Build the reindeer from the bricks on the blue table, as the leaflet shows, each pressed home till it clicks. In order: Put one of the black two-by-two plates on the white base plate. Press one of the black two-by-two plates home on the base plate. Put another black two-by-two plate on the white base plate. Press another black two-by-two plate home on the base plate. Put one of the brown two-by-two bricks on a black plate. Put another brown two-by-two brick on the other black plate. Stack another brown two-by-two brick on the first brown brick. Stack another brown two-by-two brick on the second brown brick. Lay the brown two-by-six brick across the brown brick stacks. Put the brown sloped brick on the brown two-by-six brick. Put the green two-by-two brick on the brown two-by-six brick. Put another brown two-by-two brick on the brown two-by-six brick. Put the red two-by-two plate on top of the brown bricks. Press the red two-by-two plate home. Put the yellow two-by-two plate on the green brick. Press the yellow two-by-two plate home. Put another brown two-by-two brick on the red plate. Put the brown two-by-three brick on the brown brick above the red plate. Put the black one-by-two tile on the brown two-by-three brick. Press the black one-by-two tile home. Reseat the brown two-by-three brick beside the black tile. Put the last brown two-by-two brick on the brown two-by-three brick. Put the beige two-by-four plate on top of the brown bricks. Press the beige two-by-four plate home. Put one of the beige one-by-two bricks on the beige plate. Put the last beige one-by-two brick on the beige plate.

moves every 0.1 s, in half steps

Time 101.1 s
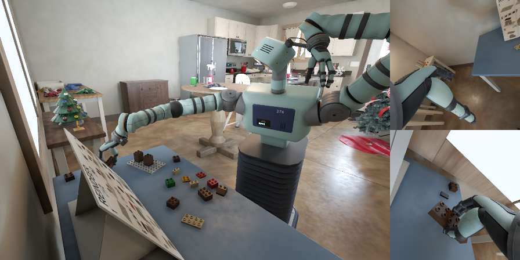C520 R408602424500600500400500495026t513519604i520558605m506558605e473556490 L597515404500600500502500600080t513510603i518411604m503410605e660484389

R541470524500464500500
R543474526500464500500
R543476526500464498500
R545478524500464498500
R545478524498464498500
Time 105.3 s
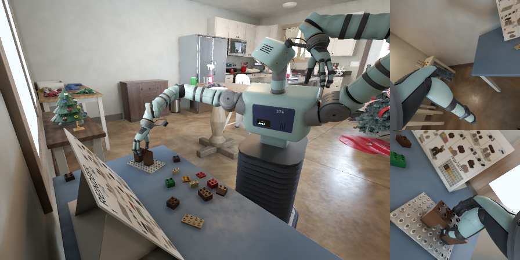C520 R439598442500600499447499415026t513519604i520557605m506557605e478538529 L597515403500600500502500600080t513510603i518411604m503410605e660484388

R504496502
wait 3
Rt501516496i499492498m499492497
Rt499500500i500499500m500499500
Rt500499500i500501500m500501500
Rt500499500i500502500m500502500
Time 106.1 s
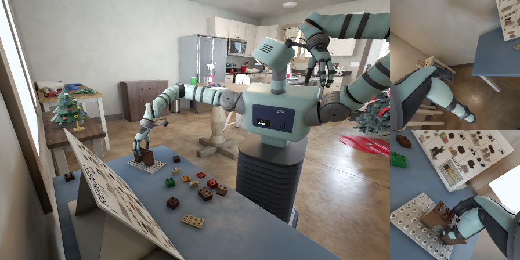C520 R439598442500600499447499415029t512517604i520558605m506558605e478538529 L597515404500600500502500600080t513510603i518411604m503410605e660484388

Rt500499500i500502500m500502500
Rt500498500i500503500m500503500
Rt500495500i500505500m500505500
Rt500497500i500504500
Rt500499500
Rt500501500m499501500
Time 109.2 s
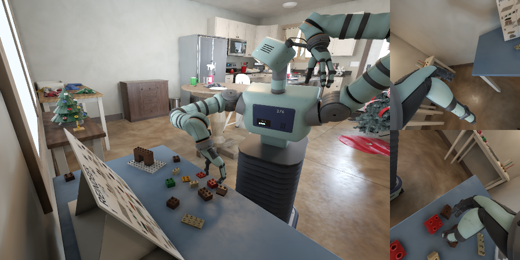C520 R517599395489599509574514434042t512512604i520566605m505567605e480563470 L598515403500600500502500600080t513510603i518411604m503410605e660484389

R549518472502476500500
R533514483500484500500
R514506495
hold
hold
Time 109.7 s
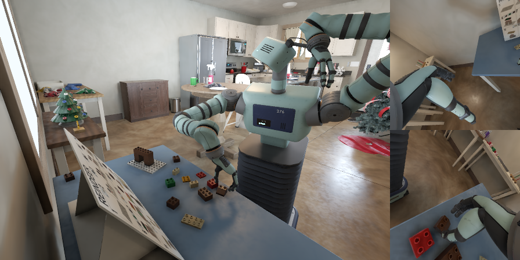C520 R526603389488599508583515447042t512512604i520566605m505567605e484566463 L598515403500600500502500600080t513510603i518411604m503410605e660484389

hold
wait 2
R500496502
R498496502
hold
hold
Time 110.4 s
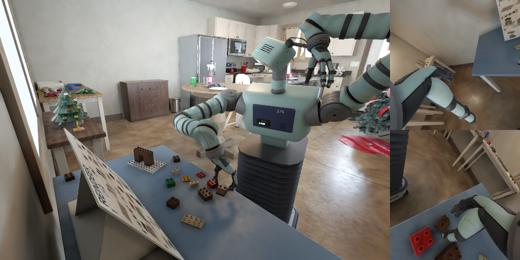C520 R525603389488599508583515447042t512512604i520566605m505567605e484566463 L598515403500600500502500600080t513510603i518411604m503410605e660484389

hold
R500516504
R500532506t500501500
R500532506t501505500i500498500m500498500
R500522504t500501500i500499500m500499500
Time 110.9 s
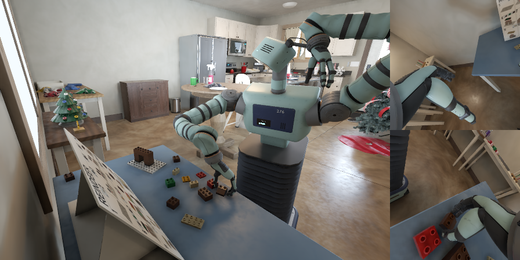C520 R525609390488599508583515447039t513514604i520566605m505566605e485569464 L598515403500600500502500600080t513510603i518411604m503410605e660484388

Rm500499500
R502500502
Rt500503500i500498500m500498500
R500500502t500505500i500496500m500495500
Ri500496500
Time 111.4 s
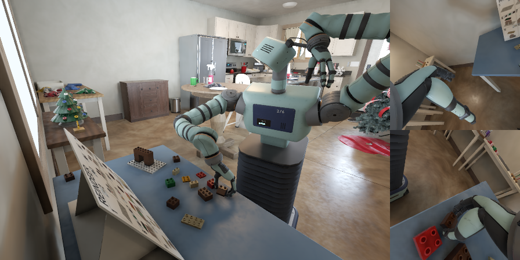C520 R525610390488599508583514447034t513517604i520563605m505562605e485570465 L598515403500600500502500600080t513510603i518411604m503410605e660484388

Rt500504500i500496500m500495500
Rt500504500i500496500m500495500
Rt500499500i500496500m500501500
Ri500496500m500501500
Rt500507499i500499500m500497499
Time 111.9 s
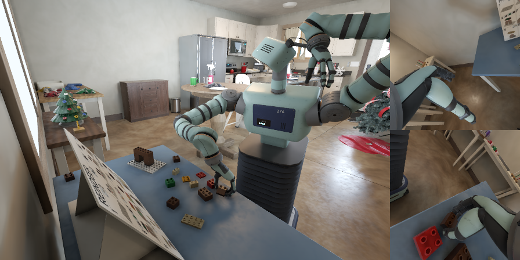C520 R525610390488599508583514447031t512517605i520559605m505561605e485570465 L598515403500600500502500600080t513510603i518411604m503410605e660484388

Rt502518496i499495499m500491498
Rt503527492i499490498m499487496
Rt503527491i498488497m499487496
Ri499487497m499486495
Ri499487496
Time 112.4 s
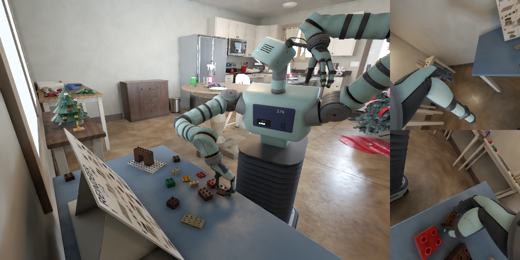C520 R525610390488599508583514447026t513520604i520559605m505559605e485570465 L598515403500600500502500600080t513510603i518411604m503410605e660484388

hold
hold
R496474506500504502500
R486450511500508502500
R463446524500520500500
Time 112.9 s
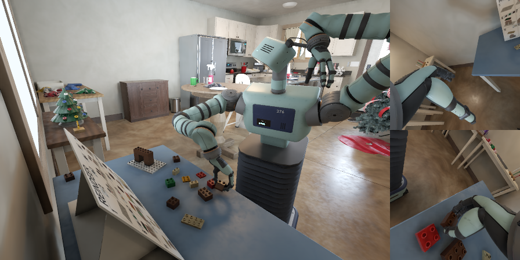C520 R523604391487599508580515443026t513520604i520559605m505559605e483567466 L598515403500600500502500600080t513510603i518411604m503410605e660484389

R440452537500532500500
R428462545500536500500
R422472549500536500500
R420478549500538498500
R420480549500538498500
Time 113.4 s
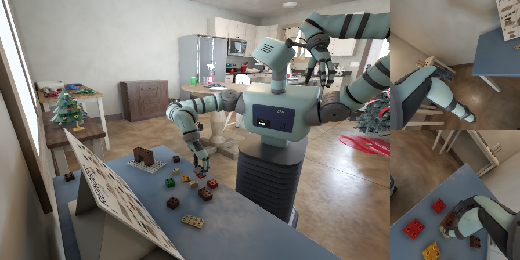C520 R502596404492599511556514418026t513520604i520559605m505559605e474559485 L597515404500600500502500600080t513510603i518411604m503410605e660484388

R422482549500538500500
R420482551500538502500
R420480551500536500500
R420482549500536500500
R420482549500538500500
